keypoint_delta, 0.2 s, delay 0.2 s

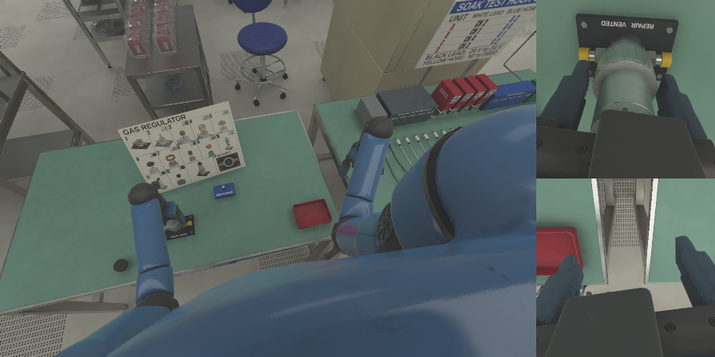R 321 739 453, 0 100 0, 92 0 39, 94. L -359 830 284, 0 100 0, -100 0 -10, 68. Base. Camera 916, 0 87 49, 100 0 0

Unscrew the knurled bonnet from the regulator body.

R500500500 L500501500521500566479500434 B500500500
